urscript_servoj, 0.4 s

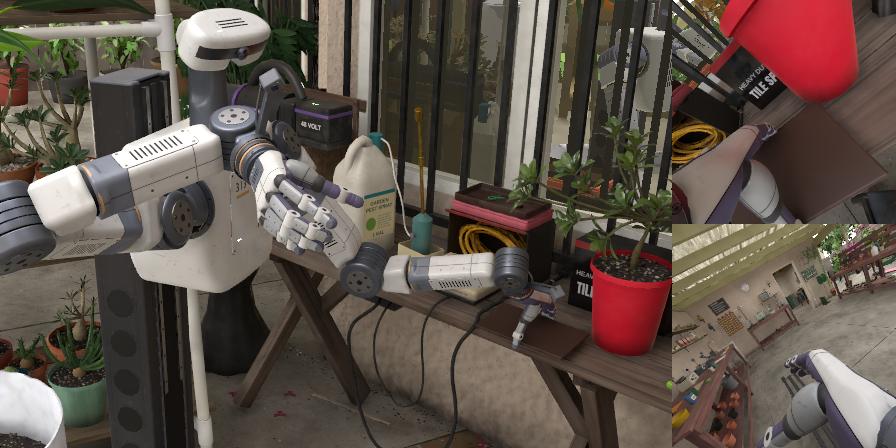R joints 11 105 26 138 -128 94 -27, 454 -406 547, 94 2 -35, 4 -100 7, 96, tips 15 -12 123, 21 106 124, 4 106 125, -13 107 122, -28 104 102. L joints 31 14 -5 74 -22 -90 63, 619 405 12, -3 5 -100, -38 -92 -4, 96, tips 16 22 117, 21 -119 115, 4 -117 119, -13 -118 115, -28 -110 98. Torso joints 540. Base. Camera 783 -1313 897, -32 88 -35, 94 35 2
servoj([0.1959, 1.8361, 0.4526, 2.4164, -2.2342, 1.6487, -0.4650]) # right
rq_move(0) # right
set_thumb([0.015, -0.012, 0.123]) # right
set_index([0.021, 0.106, 0.124]) # right
set_middle([0.004, 0.106, 0.125]) # right
set_ring([-0.013, 0.107, 0.122]) # right
set_little([-0.028, 0.104, 0.102]) # right
servoj([0.5372, 0.2401, -0.0889, 1.2847, -0.3872, -1.5656, 1.1039]) # left
rq_move(0) # left
set_thumb([0.016, 0.022, 0.117]) # left
set_index([0.021, -0.119, 0.115]) # left
set_middle([0.004, -0.117, 0.119]) # left
set_ring([-0.013, -0.118, 0.115]) # left
set_little([-0.028, -0.110, 0.098]) # left
set_torso([0.540])
set_base([0.000, 0.000, 0.0000])

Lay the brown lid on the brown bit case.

servoj([0.1966, 1.8352, 0.4525, 2.4169, -2.2343, 1.6493, -0.4654]) # right
servoj([0.5605, 0.2510, -0.0452, 1.2714, -0.3248, -1.5810, 1.0586]) # left
set_thumb([0.015, 0.016, 0.119]) # left
set_index([0.021, -0.117, 0.117]) # left
set_middle([0.004, -0.116, 0.119]) # left
set_ring([-0.013, -0.116, 0.116]) # left
set_little([-0.028, -0.111, 0.098]) # left
set_base([0.000, 0.000, 0.0003])
